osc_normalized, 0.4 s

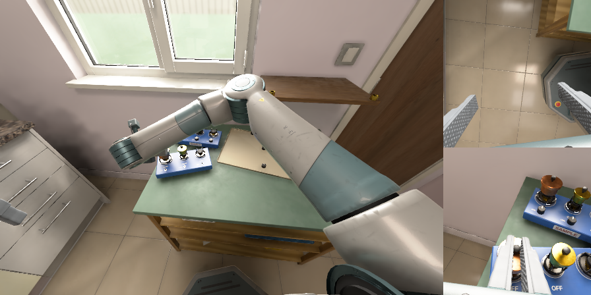R 645 171 904, 77 -5 -64, -7 -100 0, 11. L 331 466 1025, 0 0 -100, 0 -100 0, 128. Base. Head -10 43. Camera 136 -10 1350, 71 -12 -69, -17 -99 0

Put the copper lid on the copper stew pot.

[0.009, 0.001, -0.011, -0.004, -0.052, 0.002, 1.00, -0.001, 0.002, -0.001, 0.000, 0.000, 0.000, -1.00, 0.000, 0.000, 0.000, 0.000, 0.000]
